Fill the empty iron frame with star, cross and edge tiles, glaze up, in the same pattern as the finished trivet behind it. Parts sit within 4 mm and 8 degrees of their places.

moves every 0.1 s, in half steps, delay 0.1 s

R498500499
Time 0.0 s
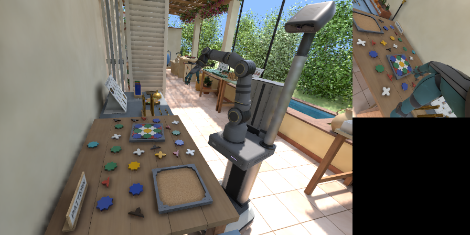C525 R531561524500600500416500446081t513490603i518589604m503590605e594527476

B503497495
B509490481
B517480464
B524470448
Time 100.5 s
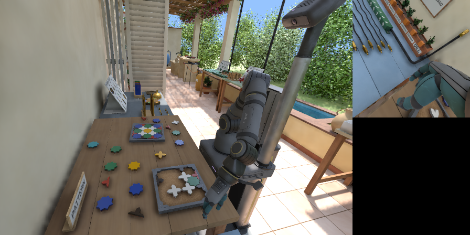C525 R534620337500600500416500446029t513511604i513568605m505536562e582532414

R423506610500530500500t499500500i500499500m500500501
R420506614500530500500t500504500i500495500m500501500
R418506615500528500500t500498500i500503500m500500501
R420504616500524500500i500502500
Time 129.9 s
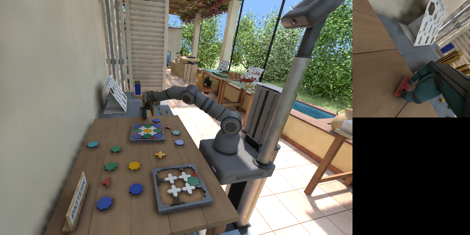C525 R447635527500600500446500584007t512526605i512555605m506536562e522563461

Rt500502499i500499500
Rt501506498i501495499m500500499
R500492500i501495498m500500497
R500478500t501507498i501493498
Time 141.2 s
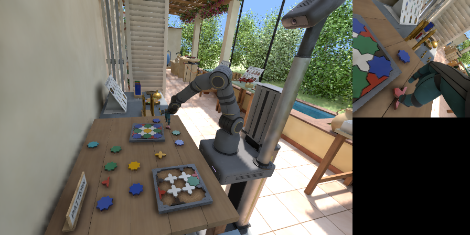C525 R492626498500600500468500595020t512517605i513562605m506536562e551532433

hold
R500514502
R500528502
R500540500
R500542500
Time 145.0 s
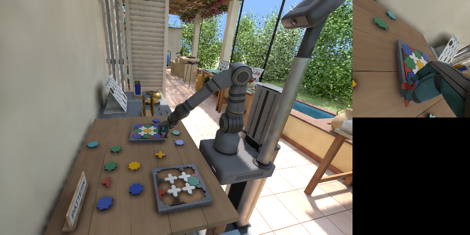C525 R488625448500600501415500552005t513528605i513553606m506537556e570527433

R512500368498450500500
R516500370500450500500e522500495
R518500373498450500500
R522500377498452500500
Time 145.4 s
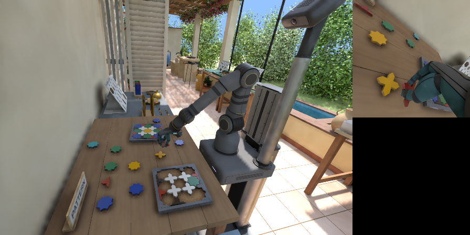C525 R490625426500600501404499527005t513528605i513553606m506537556e576527428

R524500381498452500500
R528500383500452500500
R528506389500452498500
R525514397498454498500
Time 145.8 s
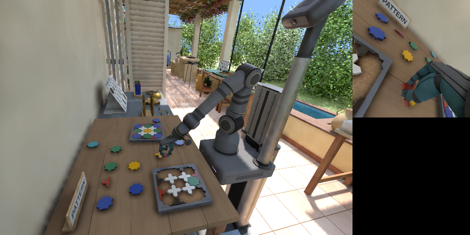C525 R495625406499600501400499499005t513528605i513553606m506537556e578527428

R521518415498462500500
R516518432498470500500
R511514458500480500500
hold
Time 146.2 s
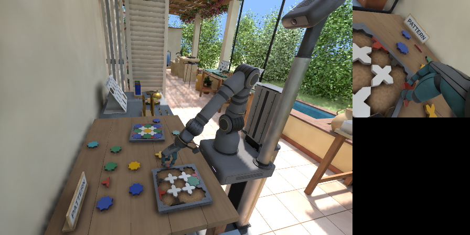C525 R499628392500600501402500478005t513528605i513553606m506537556e575528427

R500502494
hold
hold
hold
hold
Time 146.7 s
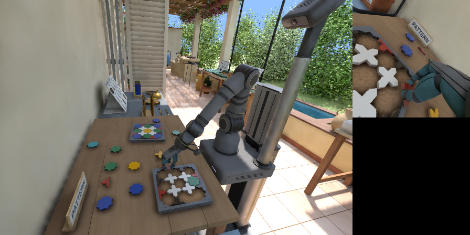C525 R499628391500600500403500475005t513528605i513553606m506537556e575528426

hold
hold
R498498502t500505499
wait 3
R500504500
R502508500500502500500
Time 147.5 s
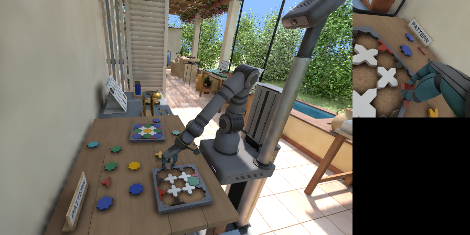C525 R499628391500600500403500475005t513527605i513553606m506537556e575528426

R500516500
R500522500
R498522502
R498520502
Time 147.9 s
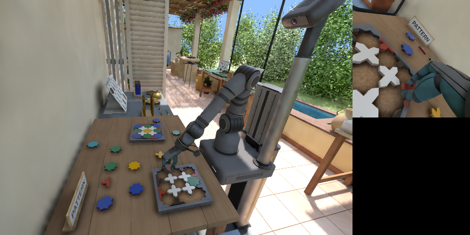C525 R499630390500600501403500476005t513527605i513553606m506537556e575529423

R498512504
hold
R500502502
hold
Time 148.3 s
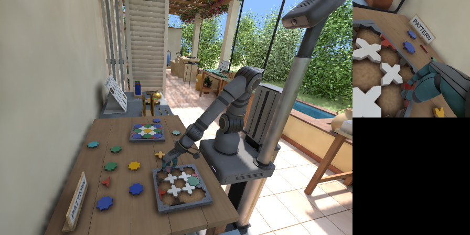C525 R499633391500600501403500476005t513527605i513553606m506537556e575530419

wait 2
Rt500503499i500497499
Rt499500500i500499500
Rt500499500i500501500
Rt500498500i500502500
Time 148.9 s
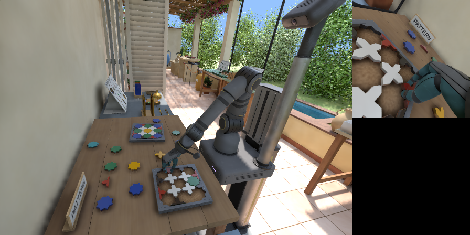C525 R499633391500600501403500476006t512526605i513553606m506537556e575530419

Rt500498500i500503500
Rt500497500i500503500
Rt501492500i500508500m500500502
Ri500506500m500499503
Rm499500505
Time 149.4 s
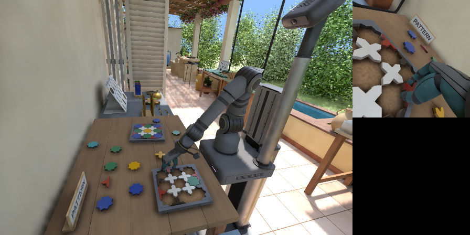C525 R499633391500600501403500476012t512522605i513557606m506537556e575530419

hold
Rm500501503
hold
Rm500500501
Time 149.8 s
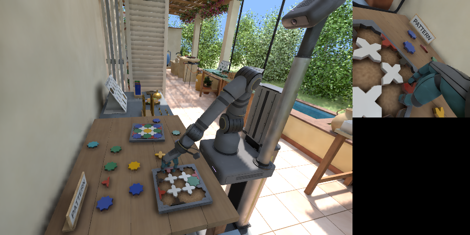C525 R499633391500600501403500476020t513517605i513562606m505537562e575530419

hold
R498490502
R498476500
R494466500500496500500
R484462497502490500500
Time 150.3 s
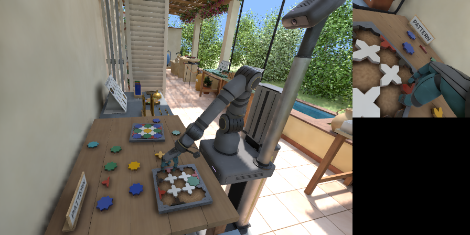C525 R499631391500600501403500476020t513517605i513562606m505536562e575529421

R472468493504480500500
R458476491508472502500
R448482486508466502500
R442488484510462504500
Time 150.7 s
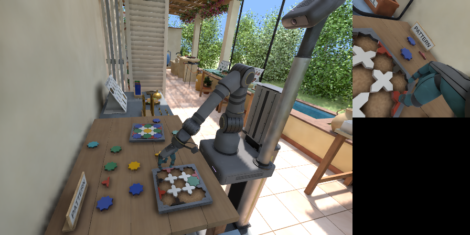C525 R495626389499600503406500465020t513517605i513562606m505536562e571528428

R438494484510458504500
R437498482510454506500
R435500482508452506500
R433500482508452508500
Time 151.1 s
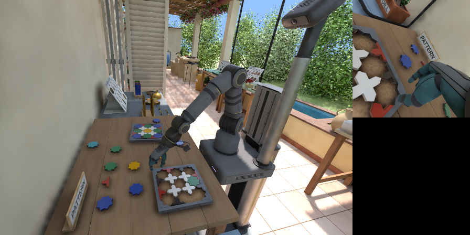C525 R485625387495599509417501444020t513517605i513562606m505536562e563529428

R433498482508452508500
R433498482508452510500e429526522
R433498482506450510500e431530524
R433498482506450510500e431534524
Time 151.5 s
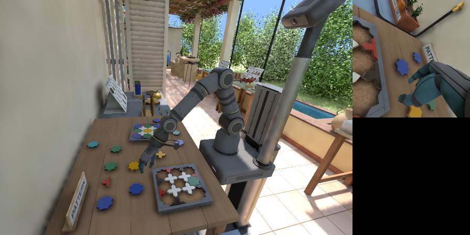C525 R473625383488599511435501424020t513517605i513562606m505536562e551533431

R433500482506450510500
R432500484506452512500
R432500484504452512500
R434500484502452512500
